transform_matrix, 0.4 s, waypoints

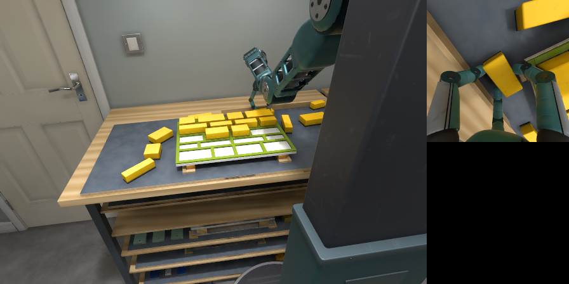R 591 -39 921, -12 -1 -99, -55 83 6, 52, tips 0 -34 153, 33 19 153, -27 16 152. Base. Camera -350 282 1404, 83 -7 -55, -12 -99 -5
matrix: -0.826 -0.551 -0.122 0.591 -0.554 0.832 -0.007 -0.039 0.105 0.062 -0.993 0.921; gripper: 0.052; thumb: 0.000 -0.034 0.153; index: 0.033 0.019 0.153; middle: -0.027 0.016 0.152
base: 0.000 0.000 0.000

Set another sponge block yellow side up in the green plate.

matrix: -0.868 -0.496 -0.031 0.582 -0.496 0.868 -0.009 -0.028 0.031 0.008 -0.999 0.961; gripper: 0.038; thumb: 0.000 -0.028 0.151; index: 0.022 0.013 0.150; middle: -0.024 0.014 0.151
base: 0.000 0.000 -0.001
